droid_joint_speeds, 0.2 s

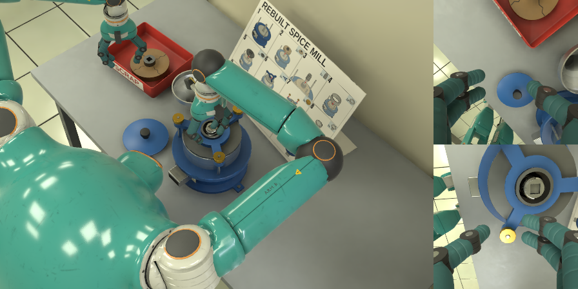R joints 95 38 -63 108 95 -98 103, 374 -17 222, -1 0 -100, 98 -22 -1, 37, tips 0 -27 145, 12 27 146, -12 27 146. L joints 113 82 -106 106 -73 74 -8, 440 318 202, 0 1 -100, 66 -76 0, 49, tips 0 34 145, 12 -32 147, -12 -32 146. Torso joints 481. Base. Camera -293 -529 1382, 46 34 -82, 60 -80 1

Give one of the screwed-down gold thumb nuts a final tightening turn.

[0.08, -0.35, 0.02, -0.37, -0.07, -0.09, -2.09, 0.71, 0.000, 0.000, 0.000, 0.000, 0.000, 0.000, 0.000, 0.000, 0.000, 0.00, 0.00, 0.00, 0.00, 0.00, 0.00, 0.00, 0.61, 0.000, 0.000, 0.000, 0.000, 0.000, 0.000, 0.000, 0.000, 0.000, 0.000, 0.000, 0.000, 0.00]
